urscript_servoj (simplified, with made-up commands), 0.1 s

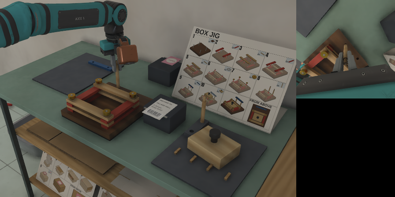R joints 8 7 95 0 78 117, 717 -98 130, 0 0 -100, 81 -58 0, 13. Base. Camera -252 -759 730, 74 40 -54, 47 -88 -1
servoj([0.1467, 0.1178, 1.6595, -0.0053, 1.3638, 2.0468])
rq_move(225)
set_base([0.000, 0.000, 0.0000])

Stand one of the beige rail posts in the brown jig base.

servoj([0.1462, 0.1197, 1.6658, -0.0055, 1.3550, 2.0474])
rq_move(255)
